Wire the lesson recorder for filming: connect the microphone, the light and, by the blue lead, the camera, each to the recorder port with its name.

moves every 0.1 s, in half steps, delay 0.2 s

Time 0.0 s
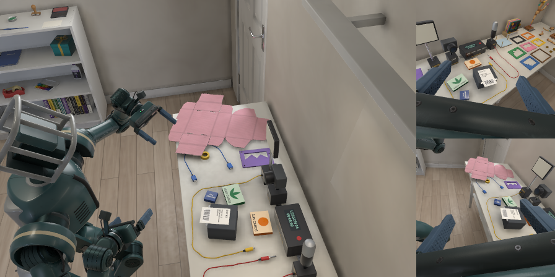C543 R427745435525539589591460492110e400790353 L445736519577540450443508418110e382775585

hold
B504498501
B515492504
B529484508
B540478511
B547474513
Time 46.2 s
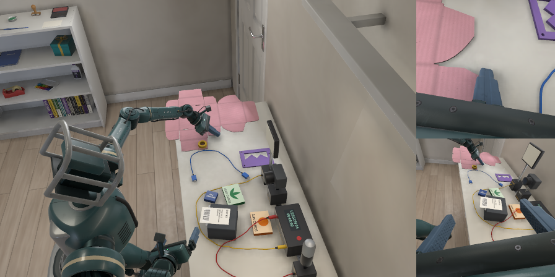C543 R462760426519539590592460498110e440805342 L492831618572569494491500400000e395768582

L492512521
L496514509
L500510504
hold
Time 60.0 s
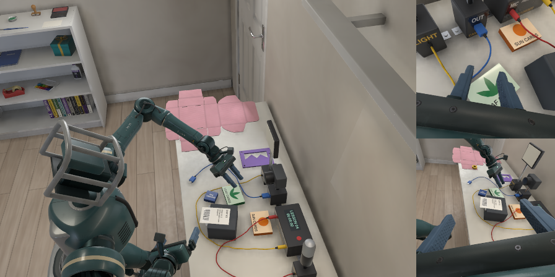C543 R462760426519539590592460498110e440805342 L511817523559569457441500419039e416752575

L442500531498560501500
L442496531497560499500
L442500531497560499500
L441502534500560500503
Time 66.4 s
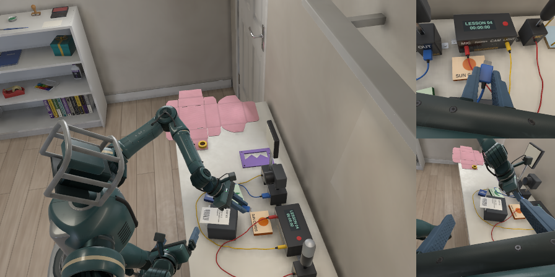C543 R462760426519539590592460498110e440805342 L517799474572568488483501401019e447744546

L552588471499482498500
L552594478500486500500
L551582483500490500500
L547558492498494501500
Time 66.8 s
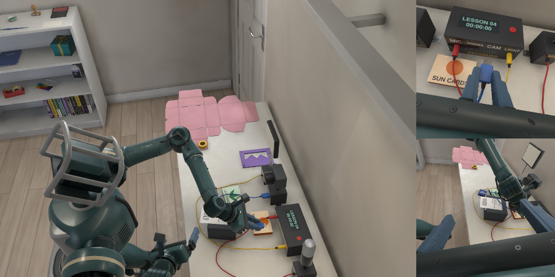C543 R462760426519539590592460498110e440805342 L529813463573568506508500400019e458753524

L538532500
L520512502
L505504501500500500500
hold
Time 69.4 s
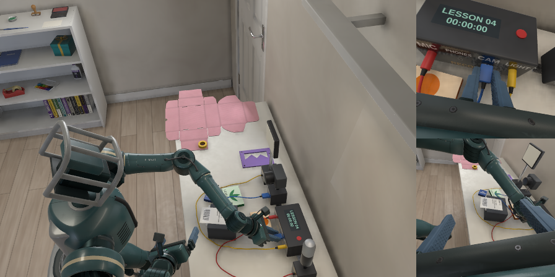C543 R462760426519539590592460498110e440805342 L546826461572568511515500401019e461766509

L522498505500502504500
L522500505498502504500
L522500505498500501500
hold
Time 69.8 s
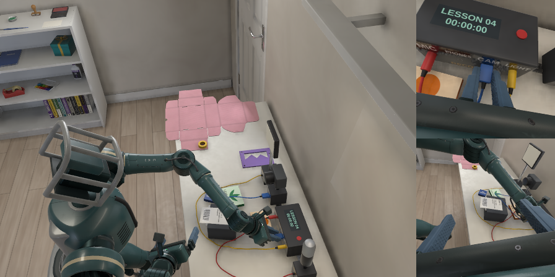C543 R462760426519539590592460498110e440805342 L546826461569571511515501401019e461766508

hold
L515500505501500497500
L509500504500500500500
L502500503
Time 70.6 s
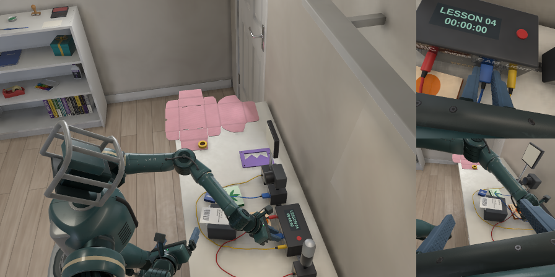C543 R462760426519539590592460498110e440805342 L546826461568573510514500401019e461765509

L497502502501498502507
L498502501501500502514
hold
hold
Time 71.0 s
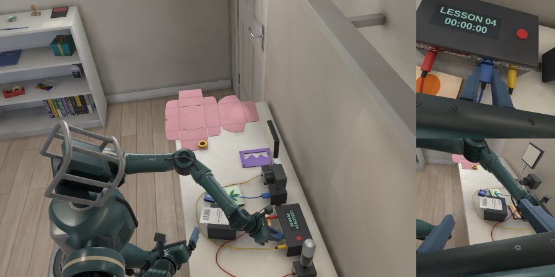C543 R462760426519539590592460498110e440805342 L546826462567573510515500401024e461765509

L500500500
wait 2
L500500500
L497496499
L485478498e500476512
L468454498
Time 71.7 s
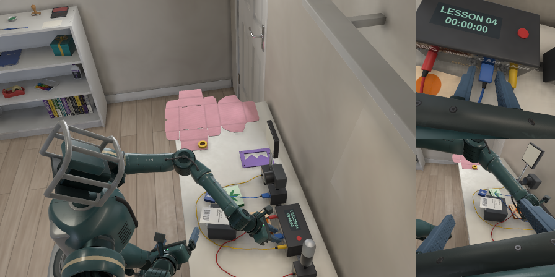C543 R462760426519539590592460498110e440805342 L546826462567574510514500401033e461765509

L458432507500498500500
L452418517
L451412535
L452416548500500500493
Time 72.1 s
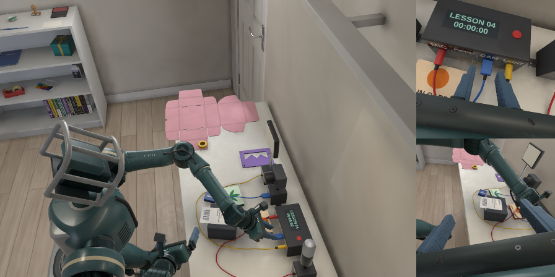C543 R462760426519539590592460498110e440805342 L540817462567573510515500401033e460758514

L452436567500498500500
L450460584499498498488e463464588
L453480596501496497500
L454494601501496497493
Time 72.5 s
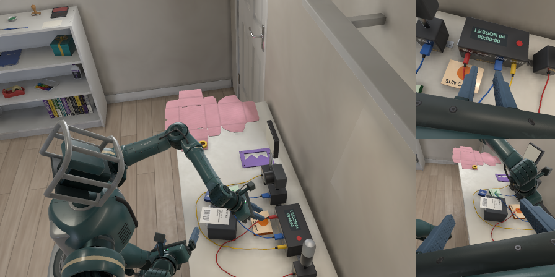C543 R462760426519539590592460498110e440805342 L529800472567573511515500401026e456747529

L455502603501496497500
L456502604501496497495
L455500603501496497500e431500579
L455502603502496499495
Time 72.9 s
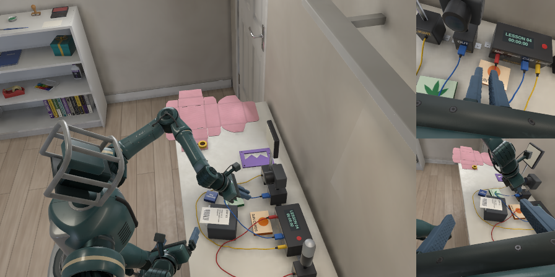C543 R462760426519539590592460498110e440805342 L519797493569571512518500402012e445744550

L455502603502496499500
L455502603501496497500
L454502601501496497500e407516559
L455504600502496499500
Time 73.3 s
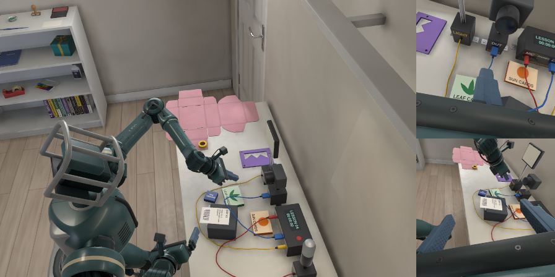C543 R462760426519539590592460498110e440805342 L508797515570570514520500402000e428746567

L456502601501496497500
L455502603501494497500
L455504603
L457506603502496499500
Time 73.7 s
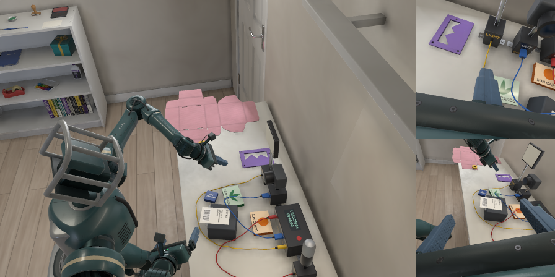C543 R462760426519539590592460498110e440805342 L498798537572568517523500403000e406751579

L460510604502496499500
L463512605502496499500
L465516603499494498500
L467518604
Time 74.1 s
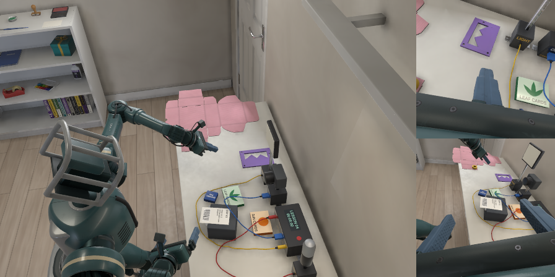C543 R462760426519539590592460498110e440805342 L489799559572566520526500403000e384760583

L470520605502496499500e444524489
L472520604502496499500e457524491
L474522603500496500500
L475524604500496500500
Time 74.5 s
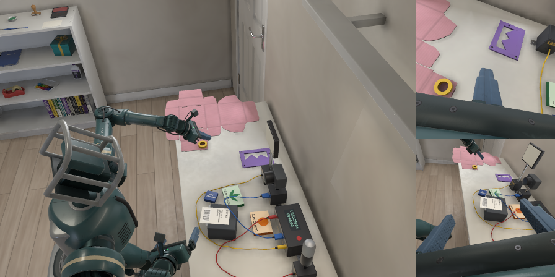C543 R462760426519539590592460498110e440805342 L482803582572565522529500404000e369765582

L475526604500496500500
L476526603502496499500
L478526602502496499500
L478526602500496500500
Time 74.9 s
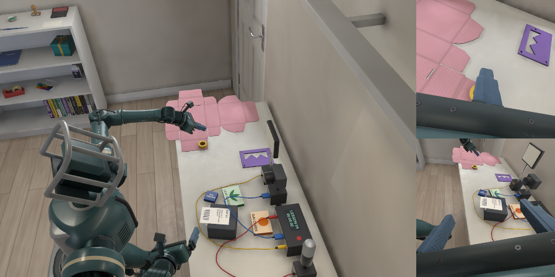C543 R462760426519539590592460498110e440805342 L476808605572565524532500405000e363767580

L478526602500496500500e521500504
L479524597502496499500e524500504
L483516580502496499500
L485514560
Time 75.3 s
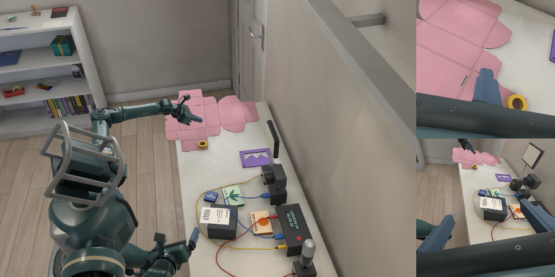C543 R462760426519539590592460498110e440805342 L471814627571565527535500406000e366767581

L493508535
hold
hold
hold
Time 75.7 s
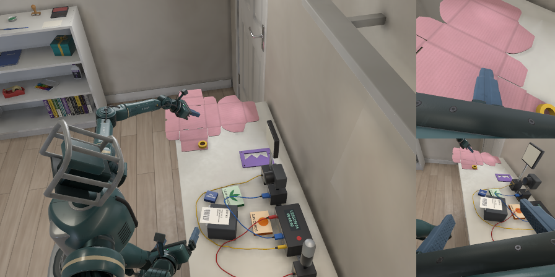C543 R462760426519539590592460498110e440805342 L468817641571564529537500407000e371765582

hold
hold
L501502497
hold
hold
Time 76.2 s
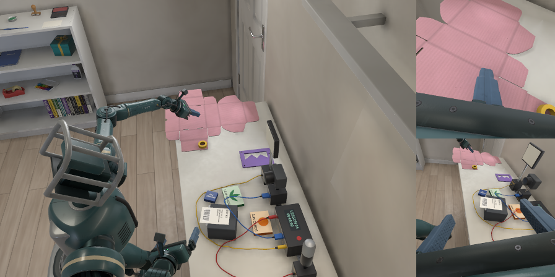C543 R462760426519539590592460498110e440805342 L468817641571564529537500407000e371765582

hold
B499501500
B500504500
B500507500
B500511500
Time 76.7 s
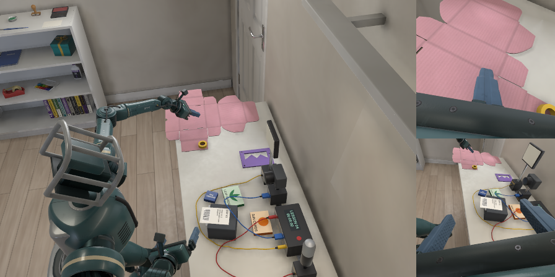C543 R462760426519539590592460498110e440805342 L468817641571564529537500407000e371765582

B500514500
B500518500
L500500500 B500521500
B500525500
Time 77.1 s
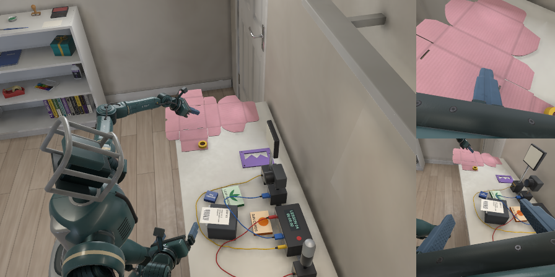C543 R461760431519539590592460498110e439805347 L468817646571564529537500407000e370765586

B500527500
B500529500
B500532500
B500534500
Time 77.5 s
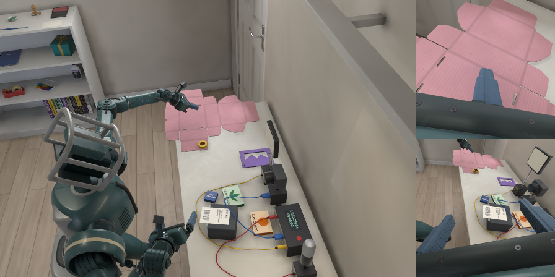C543 R460760442519539590592460498110e438805357 L466817657571564529537500407000e369765597

B500535500
B500536500
B500538500
B500539500
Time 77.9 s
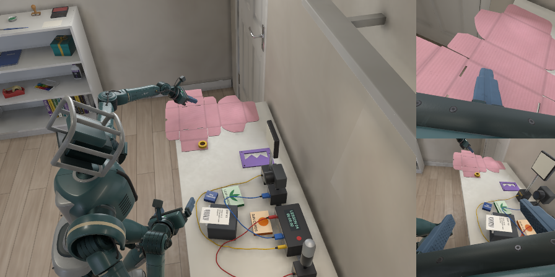C543 R458760457519539590592460498110e436805371 L464817672571564529537500407000e367765611

B500539499
B500538499
B500538500
B500537500
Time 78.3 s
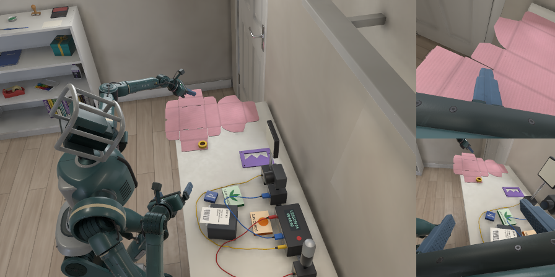C543 R455760474520539590592460497110e434805388 L462817688571564529537500407000e365765628

B500536500
B500534500
B500532500
B500530500
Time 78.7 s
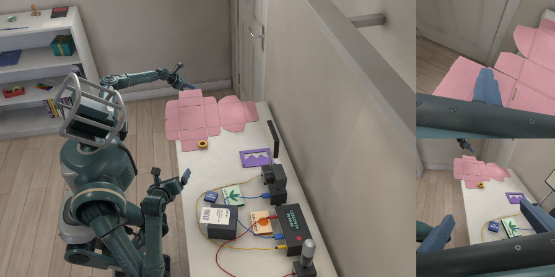C543 R453760490519539590592460497110e431805404 L460817704571564529537500407000e362765644

B500528500
B500525500
B500522500
B500518500
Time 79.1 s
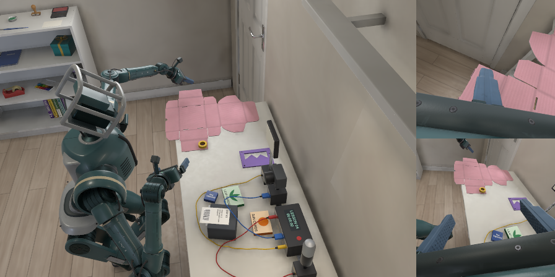C543 R452760503519539590592460497110e430805417 L458817717571565529537500407000e361765657

B500515500
B500512500
B500508500
B500504500
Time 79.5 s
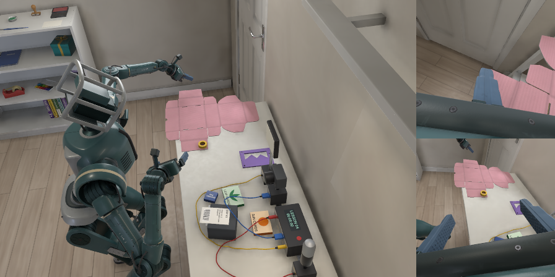C543 R451760510519539590592460497110e428805426 L457817725571564529537500407000e360765665

hold
hold
hold
L497518507500510500500
L493538511500518500500
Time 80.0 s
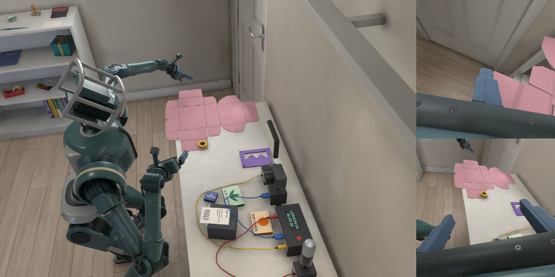C543 R450760512520539590592460497110e428805428 L457817726571564529537500407000e359765668

L492546514499518498500
L494548513499518498500
L497550511500516500500
L500550504502510499500
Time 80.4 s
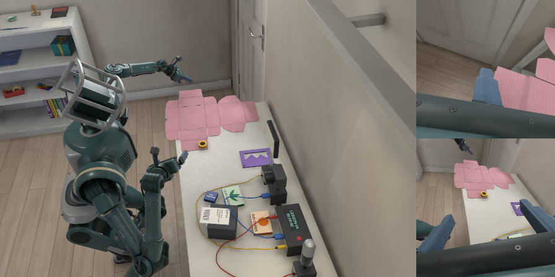C543 R450760512520539590592460497110e428805428 L456824728573565521528500404000e364764668

L502548496501504497500
L506534487e510514497
L511518479e493510497
L516506476500500500500e493504500
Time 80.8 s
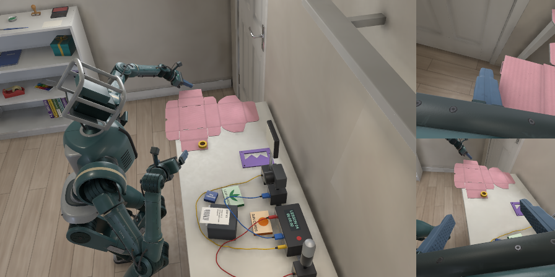C543 R450760512520539590592460497110e428805428 L455835730575565516521500402000e374764669

L523500477e497500499
L528500476
L528500476
L527500474
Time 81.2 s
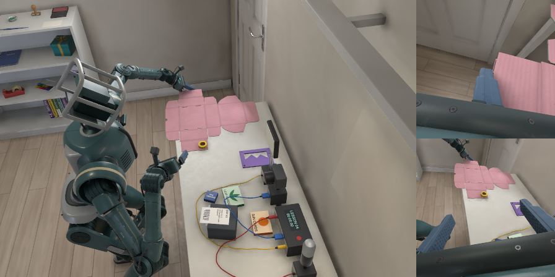C543 R450760512520539590592460497110e428805428 L458837725575564516521500402000e373765669

L525500475
L526500477
L526500477
L528500476
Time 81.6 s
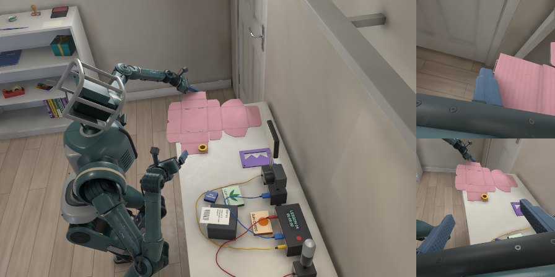C543 R450760512519539590592460497110e428805428 L464837720575564516521500402000e374765669

L528500476
L526502477
L522500482
L513500487
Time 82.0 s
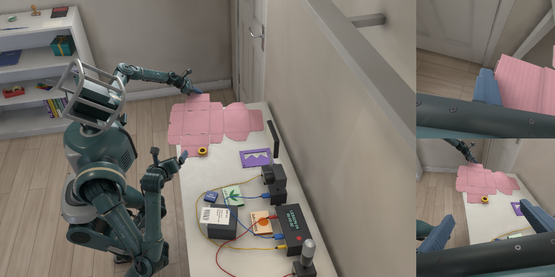C543 R450760512519539590592460497110e428805428 L470837715575564516521500402000e376764669

hold
hold
hold
hold
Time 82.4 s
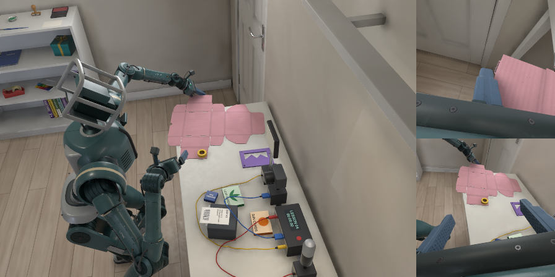C543 R450760512519539590592460497110e428805428 L473837712575564516521500402000e378764668

hold
L499498503
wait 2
L492482514500500500510
L484460524500500500518
